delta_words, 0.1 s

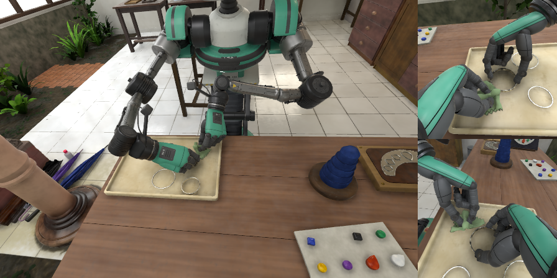R -113 487 411, 17 86 47, 94 0 -34, 30, tips 15 16 125, 15 78 125, 6 43 74, -10 40 66, -21 39 59. L -73 489 461, -49 86 -12, -23 0 97, 0, tips 14 -43 123, 16 -59 124, 7 -45 62, -10 -43 56, -22 -42 51. Base. Camera 515, -6 70 71, 100 9 0

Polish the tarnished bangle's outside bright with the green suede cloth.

R left 2 ccw 1 tipleft 1 close 15t500510499i501490499m500500499r500500500l500500500 L right 0t502492497i501507498m500500500r500500500l500500500 B500500500
